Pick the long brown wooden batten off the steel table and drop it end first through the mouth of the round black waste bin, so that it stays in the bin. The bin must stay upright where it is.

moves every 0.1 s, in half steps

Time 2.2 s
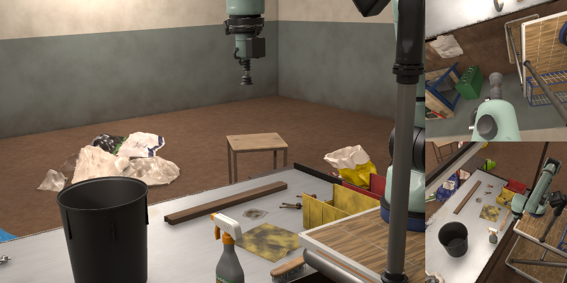C516 R517541495500600500585500552040e604487529

R502498500
R502504512
R501512532
R500520557
R500526573
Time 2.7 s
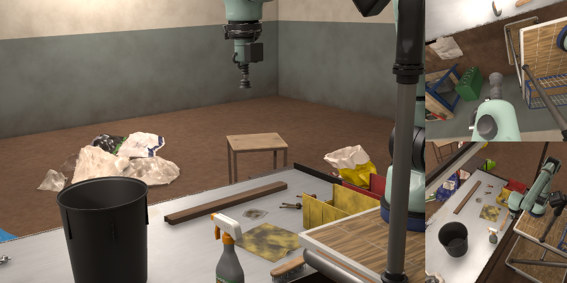C516 R517545505500600500585500552040e606487531

R500532585
R499538593502500502500
R497542595
R499544593
R499546593
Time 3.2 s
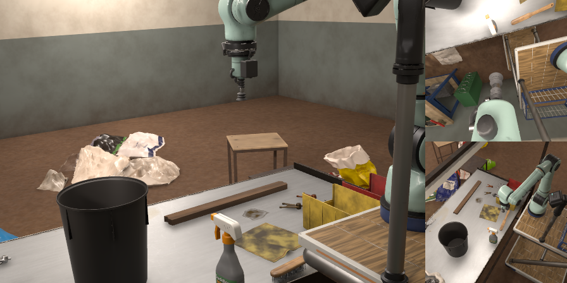C516 R516557531500600500585500552040e608486536

R499546593502500502500
R499548593
R499548593502500502500
R497550591502500502500
R499550591502500502500
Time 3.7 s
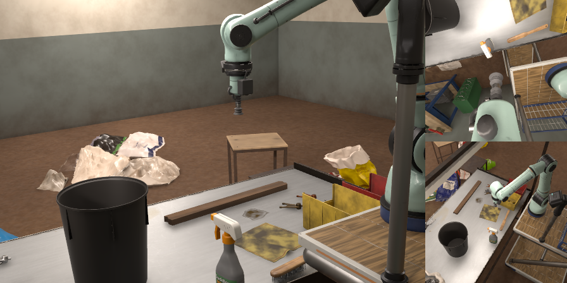C516 R515571557498600502585500552040e602487538

R499550591504500501500
R499552589
R499552589502500502500
R499552589e445516510
R499552589502500502500
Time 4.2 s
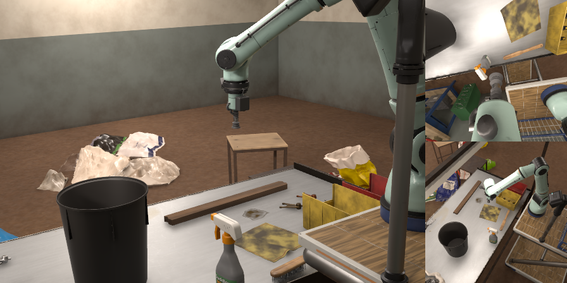C516 R514586583498600503585500552040e589491541

R498554587
R499554589502500502500
R499554589505500503500
R500556587
R498556587
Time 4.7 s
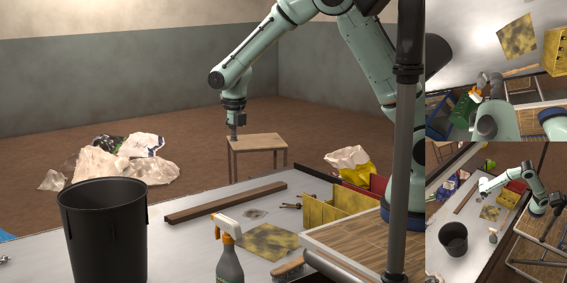C516 R513602608496600505585500552040e573498551

R498556587502500502500
R498556585
R498556585503500504500
R500558587
R500558585502500502500
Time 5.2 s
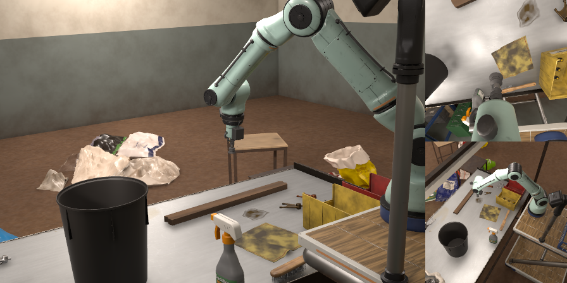C516 R512619633495600507585501552040e560511568

R498558585502500502500
R498558583502500502500
R500560583502500502500
R500560583502500502500
R498562583502500502500
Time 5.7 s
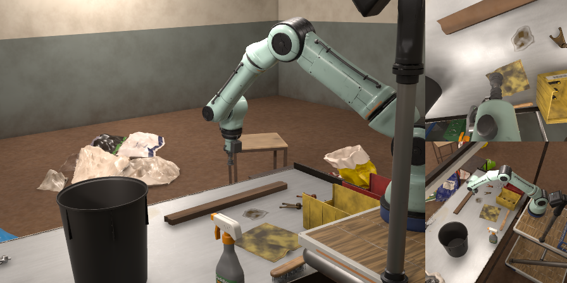C516 R511636657494600508585501552040e552528587

R498562583503500504500
R500562583
R499564581502500502500
R499566579
R499568577502500502500
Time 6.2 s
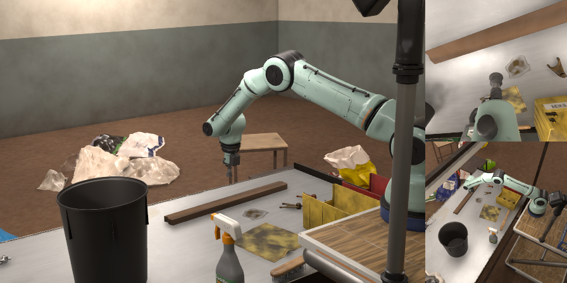C516 R510655680493599509585501552040e551551605

R499568577
R498566569
R498562559
R500550542
R500538526
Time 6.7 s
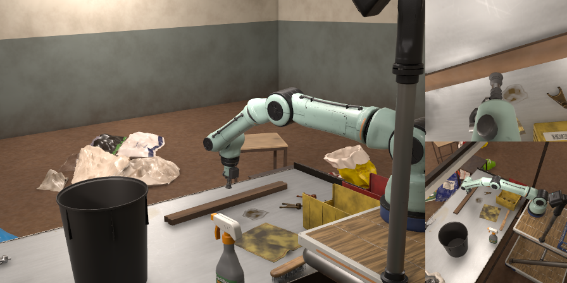C516 R510672696493599509585501552040e553579617

R500522514
hold
hold
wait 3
R500496498
hold
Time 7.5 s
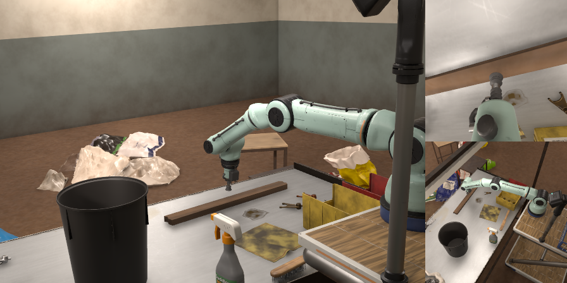C516 R510674697493599510585501552040e554584618

R502496498
R502496498
hold
R502500498500500500460
R504510497
R505522495
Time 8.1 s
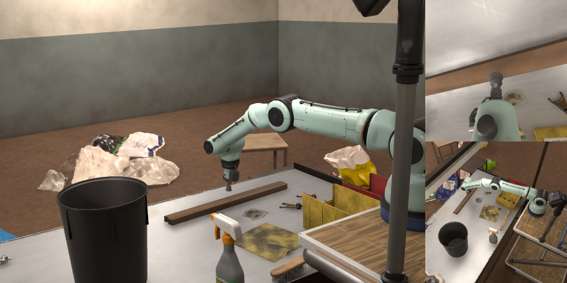C516 R510675697493599510585501552040e554585618

R505530495
R504530497502500500500
R502526500
R502520498
R502512498
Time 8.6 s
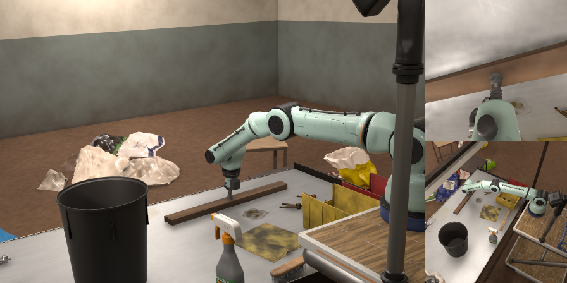C516 R511683697493599510585501552000e554591618

R502508498
hold
hold
R501504496500500500500
R499488494
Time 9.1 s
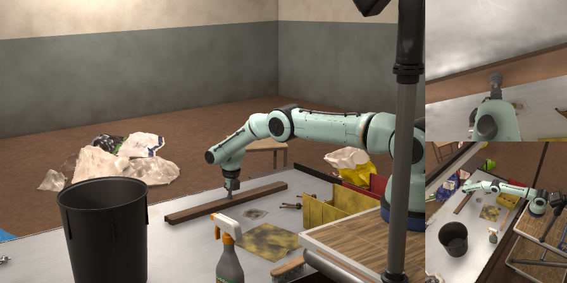C516 R511683697493599510585501552000e554592618

R497468492
R490442485
R484426476
R479414465
R473408455
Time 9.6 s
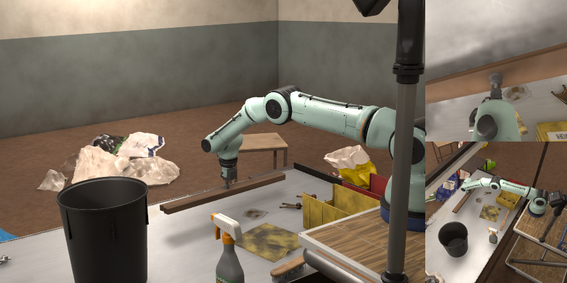C516 R507669691493599510585501552000e551575614

R468406448
R466408446
R466410444498500500500e485428452
R466410444498500502500
R464412443497500505500
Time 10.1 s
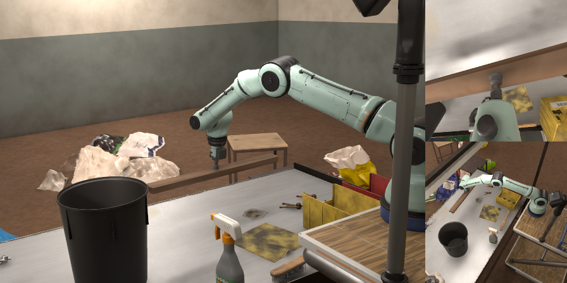C516 R498645677492599510586502552000e547553602

R463414441495500507500
R463416441493500509500
R463416441492500511500
R461416439492498513500
R461418437490498514500
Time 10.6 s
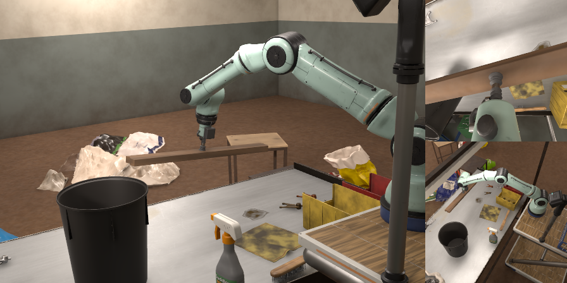C516 R487622660483598503585513552000e550536592

R461420437488500514500
R461420437488500516500
R460420435488500518500
R458422435488500518500
R456424435488500518500
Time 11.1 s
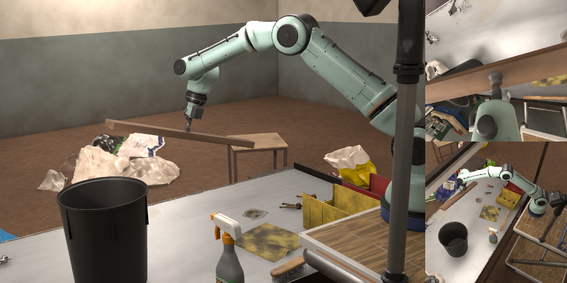C516 R476601643468594492581532549000e555524585

R458426433486500518500
R458426431487500520500
R456426434487498520500
R454428432487498520500
R454432430487500520500
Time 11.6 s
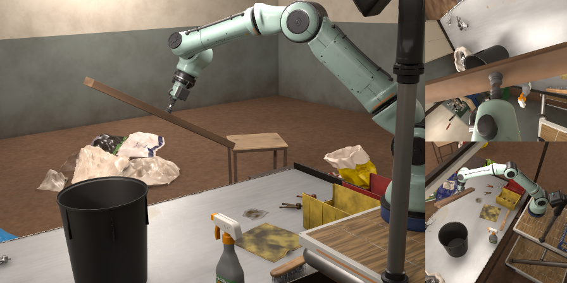C516 R463581624451585480573552543000e559516580

R453434428485500520500
R451434428485500522500
R451436426485500522500
R449438424487500522500
R449442424487500520500
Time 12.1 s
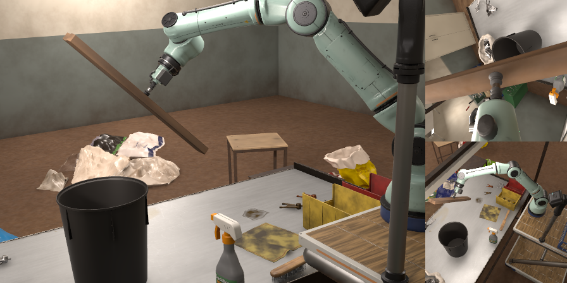C516 R449564604435570469561572534000e561513575

R449446422485500520500
R446450421485500522500
R444452419487500522500
R442458419489500520500
R440466418488500518500
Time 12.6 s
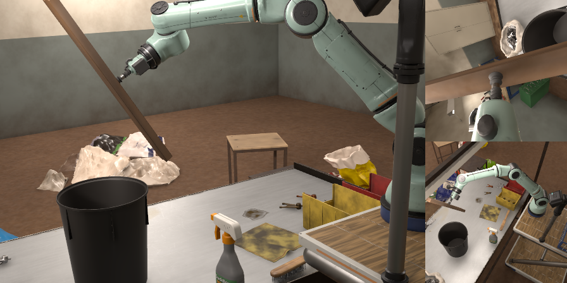C516 R434551583424551461546586523000e558513570

R437474414488500516500
R437484414490500516500
R442494421493500511500
R450504434495500507500
R461506451
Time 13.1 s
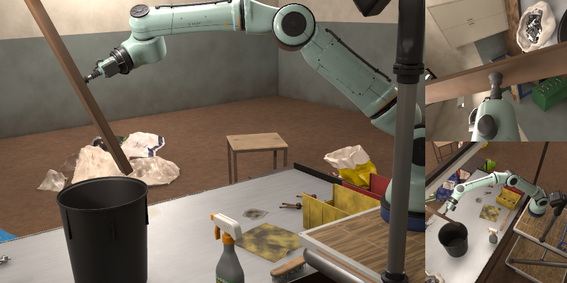C516 R418548562418539457535592516000e548520564

R473506467
R487504482500500502500
hold
hold
hold
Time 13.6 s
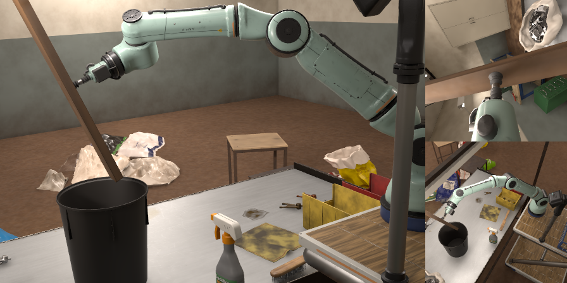C516 R414549558418537457534593515000e545523562

hold
R499498496
hold
hold
R501498496
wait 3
R500518498
R502542502e497506505
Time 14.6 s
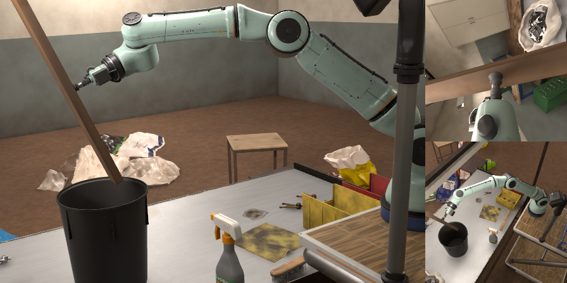C516 R414553558418537457534593515000e545523562

R500562502e493510509
R500574500502500498500e490518516
R498588500503500493500
R496592499505500493500
R491594493505500493500
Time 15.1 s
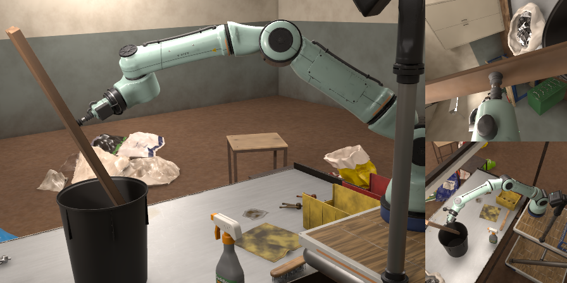C516 R413576558420542457537591518000e542529565

R491594491505500493500
R491594491505500491500
R491592491505500491500
R493592491505500493500
R495592493505502493500
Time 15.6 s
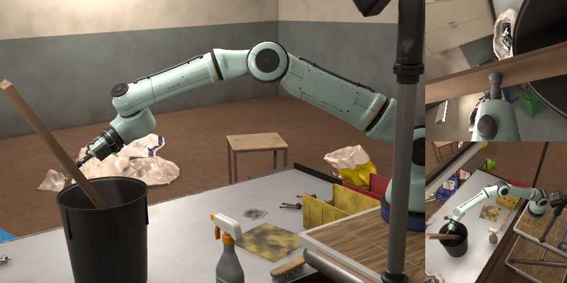C516 R411603557423549459544587523000e534541565

R495586495505502493500
R497576494503500495500
R499560496502500498500
R502548500
R502534500
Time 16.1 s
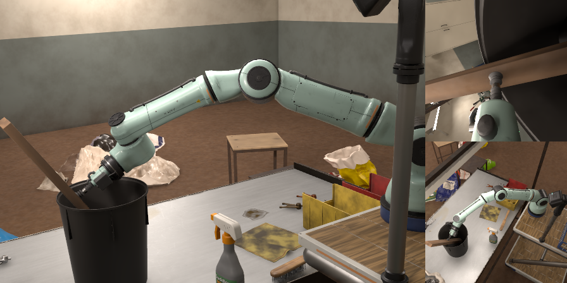C516 R410622557425553461547585524000e529552566

R502524498
R502510498
hold
R502496498502500500500
hold
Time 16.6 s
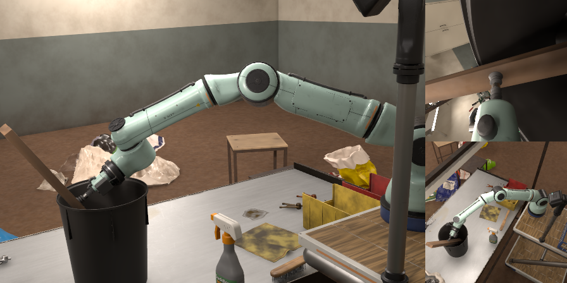C516 R410624556425553461547585525000e529554567

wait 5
R502496500
hold
hold
hold
R500498498500500500530
hold
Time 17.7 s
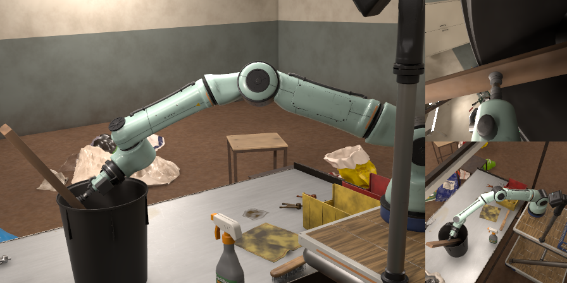C516 R410624557425553461547585525000e529554567

hold
hold
hold
hold
R506492501
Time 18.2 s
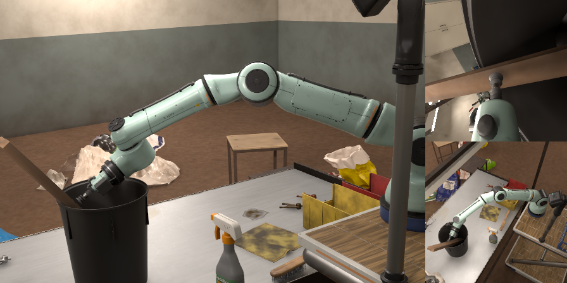C516 R410624557425553461547585525040e529554567

R515484504
R523466509
R533448516
R535428517
R535412515
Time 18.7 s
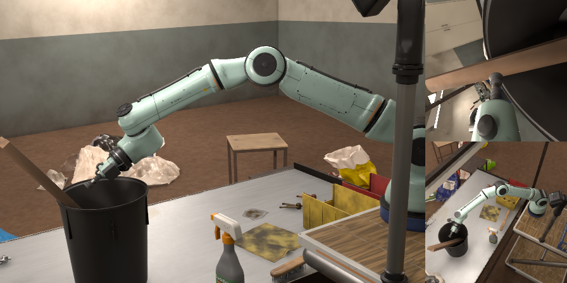C516 R416613560425553461547585525040e535542570

R528404512
R521400509
R515410504
R510430503
R506456499
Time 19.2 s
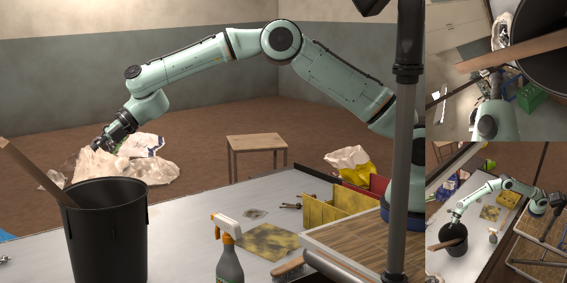C516 R421589562425553461547585525040e543528567

R504480499
hold
hold
hold
hold
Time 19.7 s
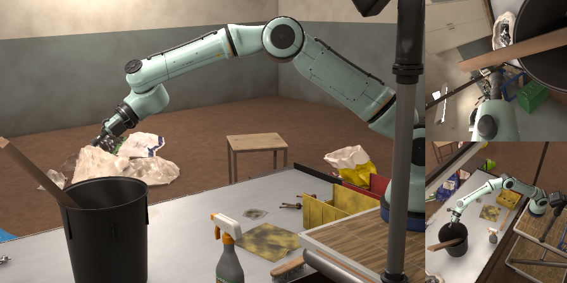C516 R421587562425553461547585525040e544527566

R504498499
hold
R504496499
hold
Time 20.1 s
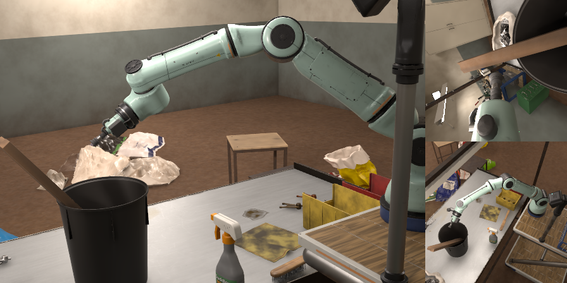C516 R422587562425553461547585525040e544526566

hold
hold
hold
hold
hold
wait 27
done
